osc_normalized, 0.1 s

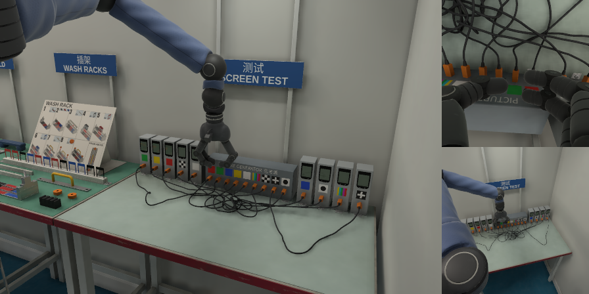R 558 -720 105, 12 -6 -99, 47 88 0, 20, tips 0 -22 159, 15 21 160, -15 20 160. Base. Camera -601 -589 543, 95 -12 -30, -12 -99 2

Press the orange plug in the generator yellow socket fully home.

[-0.041, -0.098, -0.045, 0.000, 0.000, 0.000, 0.74, 0.000, 0.000, 0.000, 0.000, 0.000, 0.000, 0.000, 0.000, 0.000, 0.000, 0.000, 0.000]
